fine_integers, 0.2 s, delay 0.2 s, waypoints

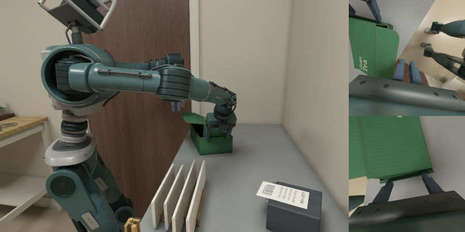R 552 -82 89, 4 48 -88, 100 -8 0, 76. L 397 23 199, 0 0 -100, -100 8 0, 14. Base. Camera 219 -963 434, 16 95 -26, 98 -18 -4
55249,-8237,8857,-20207,-18669,-5171,7643,39736,2296,19859,21342,-23035,48,1413,0,0,0

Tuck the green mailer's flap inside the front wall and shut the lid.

55142,-8313,7627,-20397,-18803,-5038,7628,41509,2379,14846,21351,-23045,69,1413,34,14,4
